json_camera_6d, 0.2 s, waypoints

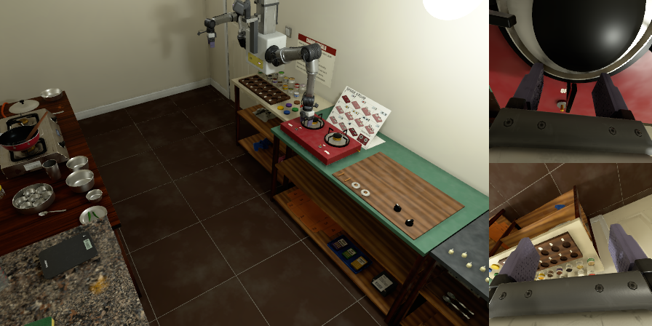R -289 -1036 2910, 1 78 63, -26 -61 75, 94. L 440 -293 2386, 1 78 63, 52 53 -66, 66. Base. Camera 2165, -1 -78 -63
{"right": {"position": [-0.289, -1.036, 2.910], "rotation": [-0.965, 0.170, -0.199, -0.261, -0.605, 0.752], "gripper": 0.094}, "left": {"position": [0.440, -0.293, 2.386], "rotation": [0.852, -0.337, 0.400, 0.523, 0.534, -0.665], "gripper": 0.066}, "base": [0.000, 0.000, 0.000]}

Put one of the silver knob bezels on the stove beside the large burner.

{"right": {"position": [-0.289, -1.036, 2.910], "rotation": [-0.965, 0.170, -0.199, -0.261, -0.605, 0.752], "gripper": 0.094}, "left": {"position": [0.439, -0.309, 2.374], "rotation": [0.853, -0.337, 0.399, 0.522, 0.534, -0.665], "gripper": 0.066}, "base": [0.000, 0.000, 0.000]}
